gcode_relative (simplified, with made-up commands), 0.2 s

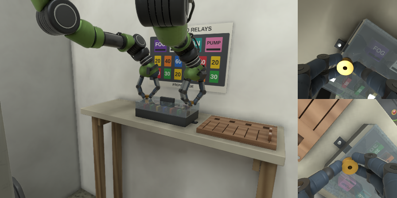R 595 -114 940, -5 4 -100, -75 66 6, 14, tips 0 -14 144, 12 15 146, -12 17 146. L 595 105 939, -2 6 -100, 45 -89 -6, 14, tips 0 15 144, 12 -16 146, -12 -16 146. Base. Camera -151 -390 1118, 82 53 -22, 55 -84 1

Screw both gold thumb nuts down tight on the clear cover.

T1 G91 G1 X-1.0 Y-0.6 Z0.0 A0.0 B-0.1 C-20.3 S0.0
T2 G91 G1 X-2.1 Y-0.3 Z0.0 A0.3 B0.2 C-20.4 S0.2
